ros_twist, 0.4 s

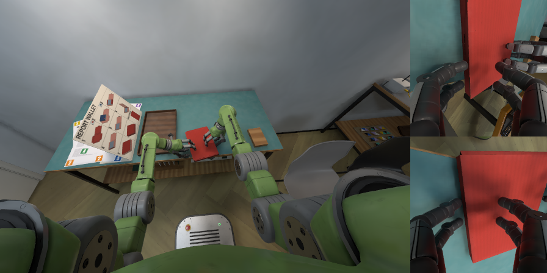R 573 -91 35, -7 30 -95, -20 93 30, 56, tips 18 -34 146, 18 38 147, -18 37 147, -18 -35 146. L 523 48 49, 16 -69 -71, 16 -69 71, 41, tips 18 33 147, 18 -25 146, -18 -32 146, -18 33 147. Base. Head -5 55. Camera 106 -6 780, 57 -5 -82, -9 -100 0

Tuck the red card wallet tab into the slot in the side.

right_twist: {linear: {x: 0.002, y: -0.008, z: 0.024}, angular: {x: -0.10, y: -0.02, z: 0.02}}
right_gripper: {position: 0.057}
right_thumb: {thumb_x: 0.000, thumb_y: -0.006, thumb_z: 0.003}
right_index: {index_x: 0.000, index_y: 0.000, index_z: 0.000}
right_middle: {middle_x: 0.000, middle_y: 0.000, middle_z: 0.000}
right_ring: {ring_x: 0.000, ring_y: 0.000, ring_z: 0.000}
left_twist: {linear: {x: -0.003, y: 0.001, z: 0.001}, angular: {x: 0.00, y: 0.00, z: 0.00}}
left_gripper: {position: 0.049}
left_thumb: {thumb_x: 0.000, thumb_y: 0.000, thumb_z: 0.000}
left_index: {index_x: 0.000, index_y: -0.018, index_z: 0.001}
left_middle: {middle_x: 0.000, middle_y: 0.000, middle_z: 0.000}
left_ring: {ring_x: 0.000, ring_y: 0.000, ring_z: 0.000}
cmd_vel: {linear: {x: 0.000, y: 0.000}, angular: {z: 0.000}}
head: {pan: 0.00, tilt: 0.00}
